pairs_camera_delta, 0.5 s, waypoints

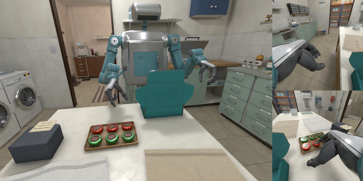R -86 57 654, 55 83 -7, -57 30 -77, 53, tips 15 0 124, 15 93 125, 6 44 74. L 407 -60 721, -35 92 -18, -73 -14 67, 32, tips 15 -23 125, 21 -70 125, 4 -70 125. Base. Camera 384, -2 -93 -35

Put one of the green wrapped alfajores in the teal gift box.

R: position x=-24 y=+61 z=-105 rotation rx=+0.3 ry=+2.2 rz=+0.7 grip=-15 thumb thumb_x=+0 thumb_y=+13 thumb_z=+0 index index_x=+0 index_y=-13 index_z=+0 middle middle_x=+0 middle_y=+0 middle_z=-1 | L: position x=+0 y=+1 z=+0 grip=-1 index index_x=+0 index_y=+1 index_z=+0 middle middle_x=+0 middle_y=+0 middle_z=+0 | base forward=+0 left=+0 turn_left=+0.0
